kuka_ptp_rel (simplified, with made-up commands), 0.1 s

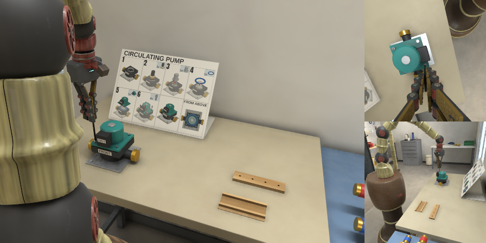R joints -47 13 29 88 0 50 -45, 429 427 173, 0 1 -100, -100 -3 0, 4. Torso joints 259. Base. Camera -78 -266 618, 72 49 -49, 58 -81 4

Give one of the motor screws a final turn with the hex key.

PTP_REL {A1 0.01, A2 0.12, A3 0.09, A4 -0.01, A5 0.00, A6 -0.20, A7 -0.01}
GRIP(0.0)
